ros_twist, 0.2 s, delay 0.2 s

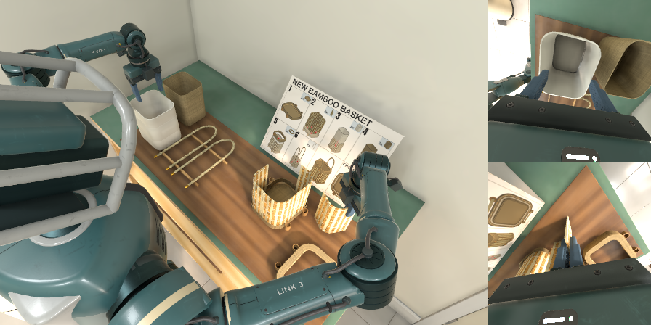R 588 -256 138, 0 -1 -100, -51 -86 1, 4. L 432 498 222, -1 -1 -100, 100 0 -1, 78. Base. Camera 73 -358 901, 43 45 -78, 72 -70 0

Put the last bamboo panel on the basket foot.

right_twist: {linear: {x: 0.000, y: 0.000, z: 0.076}, angular: {x: 0.00, y: 0.00, z: 0.00}}
right_gripper: {position: 0.000}
left_twist: {linear: {x: 0.000, y: 0.000, z: 0.000}, angular: {x: 0.00, y: 0.00, z: 0.00}}
left_gripper: {position: 0.078}
cmd_vel: {linear: {x: 0.000, y: 0.000}, angular: {z: 0.00}}
